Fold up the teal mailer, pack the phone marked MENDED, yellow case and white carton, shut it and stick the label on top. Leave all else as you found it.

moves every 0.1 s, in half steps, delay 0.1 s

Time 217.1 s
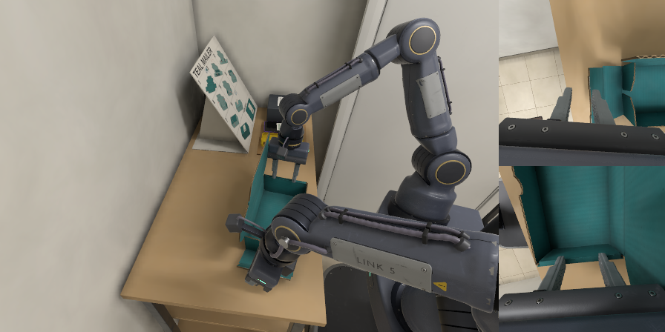C543 R528644393497599489404500527051e596550416 L501632310465593511532501595030e578541263

L493540473512490534500
L500548490509498527500
L503542504506502519500
L503520506
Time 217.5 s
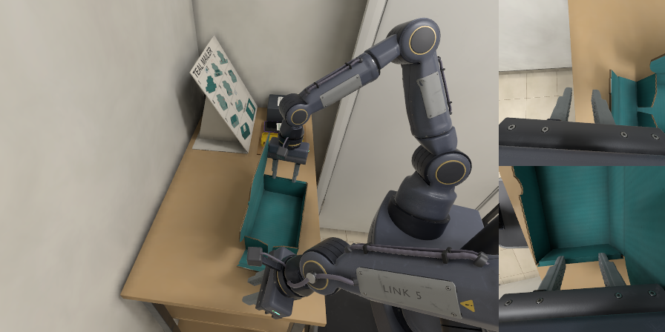C543 R528644393497599490404500527051e596550416 L500641306446583516528500596030e580541263

hold
L500498500
hold
L504492513500498500510
L514474542502496500500
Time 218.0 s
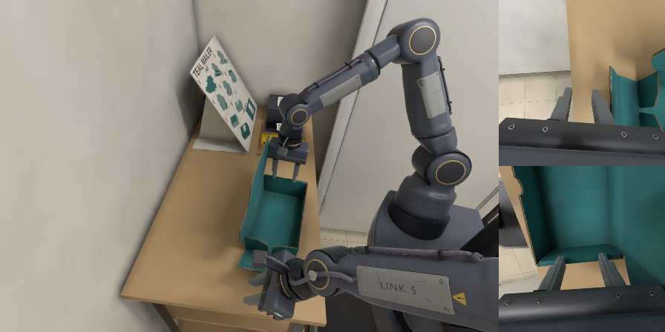C543 R528644393497599490404500527051e596550416 L500642306445582516528500596030e579541263

L520460565502496500524
L522460573500496500500
L520470576500498500519
L520486574
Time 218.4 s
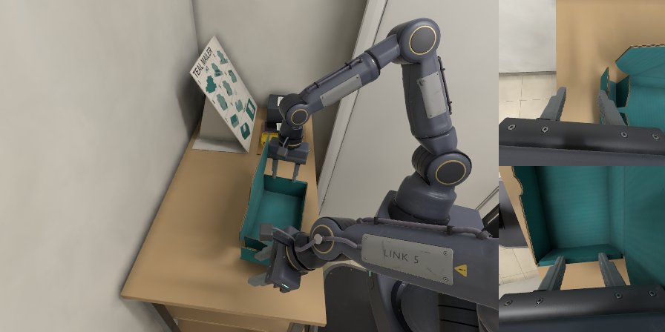C543 R528644393497599490404500527051e596550416 L504634320445582514525500597059e579540265

L517500570
L515508562
L514514554
L513522546
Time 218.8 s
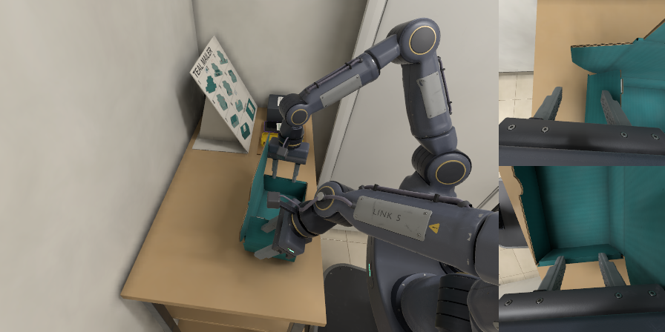C543 R528644393497599490404500527051e596550416 L508634334445582515525499597060e572541271

L511532539
L509540527
L507544517
L503546508
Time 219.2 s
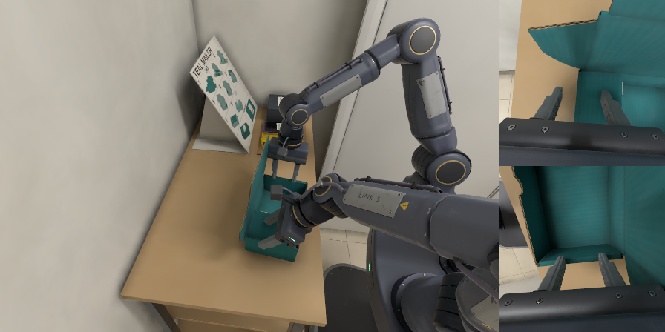C543 R528644393497599490404500527051e596550416 L509640341444582514525500597059e566543277

L502544500500500500492
L501538496
L499534494500500500481
L499530492
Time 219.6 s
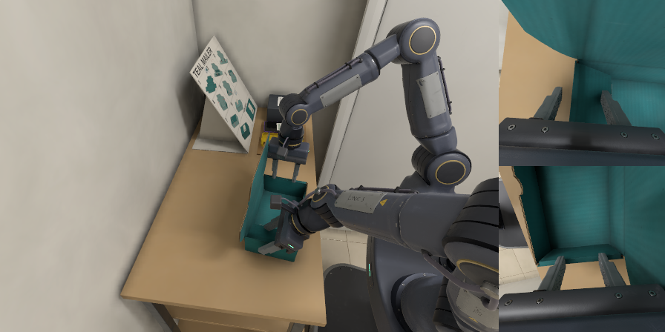C543 R528644393497599489404500527051e596550416 L510650342444582515525499597055e558545283

L498526490498500500481
L499518492
L499512492500500498491
L499506492
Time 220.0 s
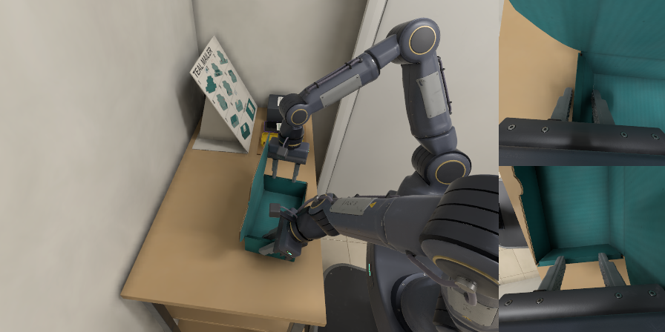C543 R528644393497599489404500527051e596550416 L509654341444582515525499597025e556547284

L498504490498500500490
L498502488496500501490
L497500486496498501490
L497500486494498501490
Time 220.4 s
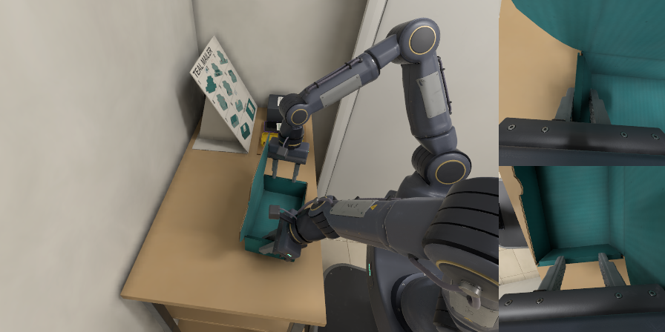C543 R528644393497599489404500527051e596550416 L509654341445582517526497597021e557546283

L498500488494498501491
L498502490494500501492
L499502492494500501493
L499502494494498499494
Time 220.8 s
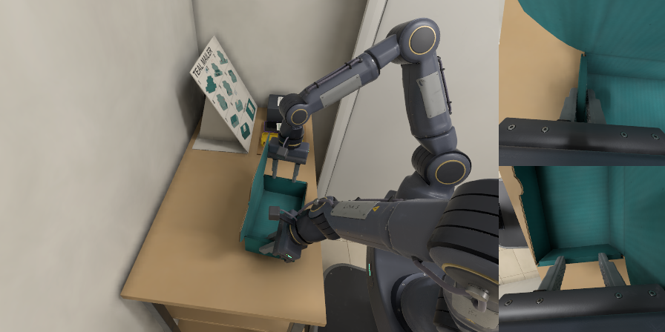C543 R528644393497599489404500527051e596550416 L509654340444581517526498597010e557546282

L499502496496498499495
L499502496498500500495
hold
hold
hold
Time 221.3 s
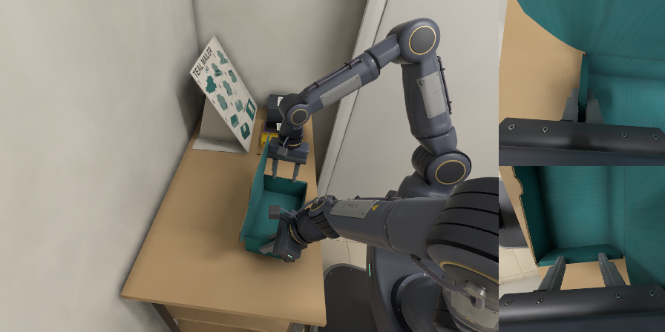C543 R528644393497599489404500527051e596550416 L509654339444582515525500597009e557546283

L500506498
L500508498500500500508
L500512500
L500516498
L500522498
L500520500
L500520500
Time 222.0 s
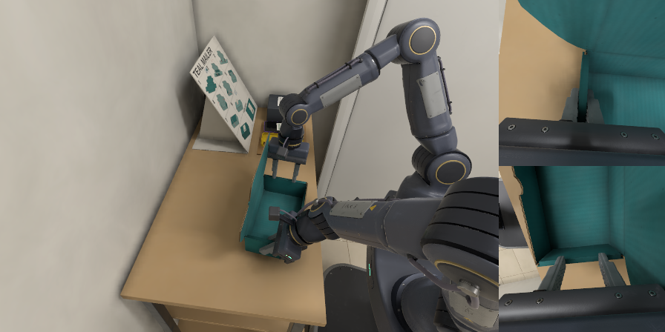C543 R528644393497599489404500527051e596550416 L509656339444582515525500597010e556547284

L498520500
L498518498
L498516498
L500514500500500500500
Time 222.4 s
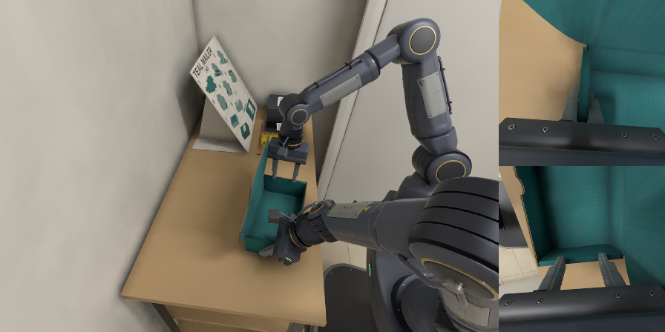C543 R528644393497599489404500527051e596550416 L509658339444582515525500597010e554548285

hold
hold
L498508500500500502510
L498506498500500502517
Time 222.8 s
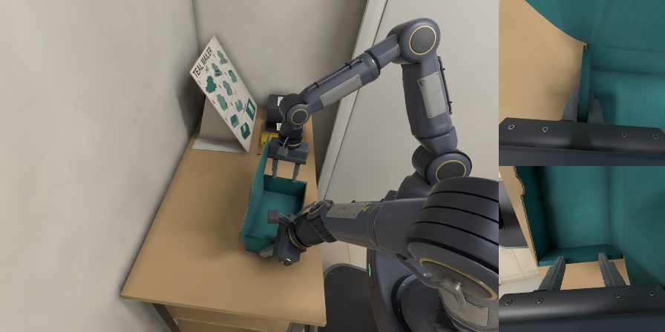C543 R528644393497599489404500527051e596550416 L509658339445582514525500597010e554548285

hold
L500498498500500502514
L506480497500500500500
L515458495500500498500
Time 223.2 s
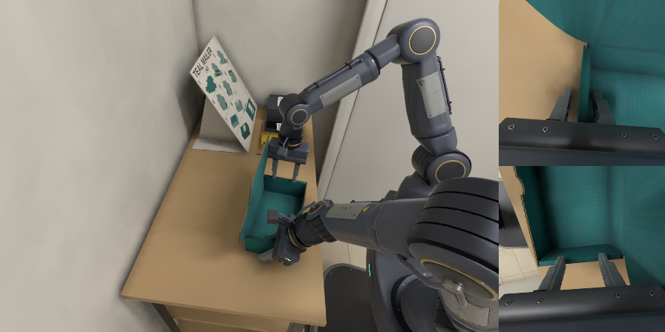C543 R528644393497599489404500527051e597550416 L510657339446583514525500597032e555547284

L525436493499502496500
L529428493497506492504
L526434495492514491500
L520450498490526490503
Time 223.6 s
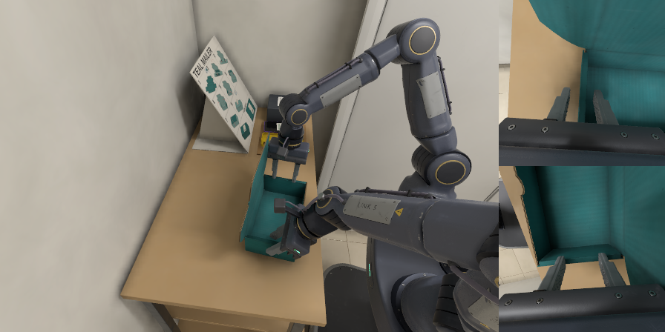C543 R528644393497599489404500527051e596550416 L515644337451586514530501595036e568542275

L510470500488542490500
L502484502486554490500
L498494502484562491500
L496498503482568489505
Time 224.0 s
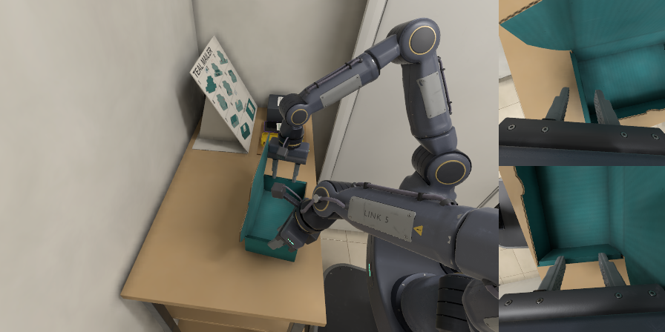C543 R528644393497599489404500527051e596550416 L516639338465591521563506578039e570542269

L494502503482570489500e465520486
L494502503482570491500
L496502501482568491500
L498500500482570491505
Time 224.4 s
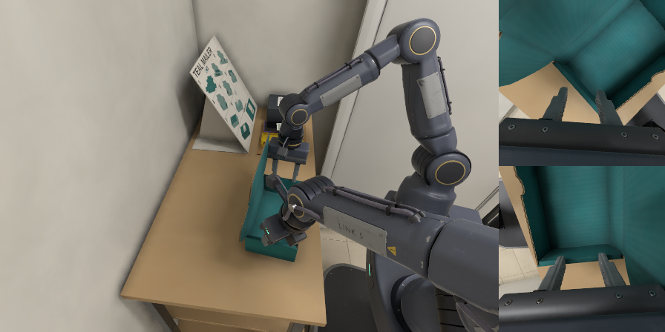C543 R528644393497599489404500527051e597550416 L515639338483596522593508536044e562547267

L496500499482568489500
L496502499482568489500
L494506499484560493500
L490510500487548494500
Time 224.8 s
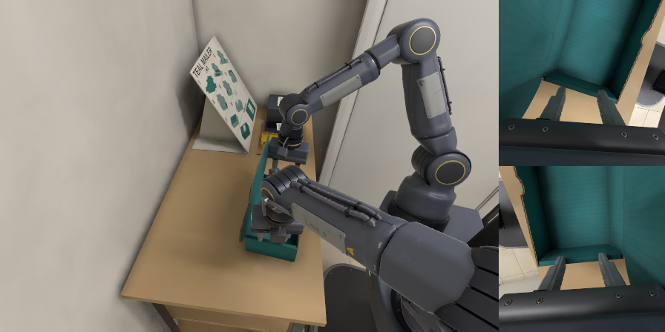C543 R528644393497599489404500527051e597550416 L514640338500599514599502488049e552552268

L488516502493528497500
R505516503500504500500 L488524502498510498500e472520503
R513494514500510500500 L492528501
R522470531502520498504 L498526500
